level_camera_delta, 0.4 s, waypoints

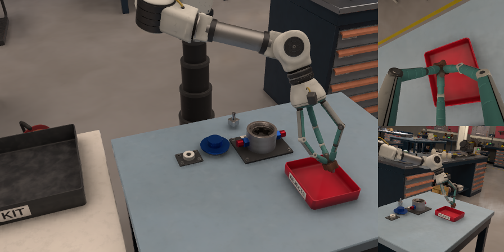R 326 634 773, 32 85 -41, -75 49 44, 7, tips 0 -9 198, 9 6 199, -9 5 199. Camera 730, -2 56 83, 100 4 0

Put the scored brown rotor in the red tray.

R500503499499500499499t500512496i480488490m518490491
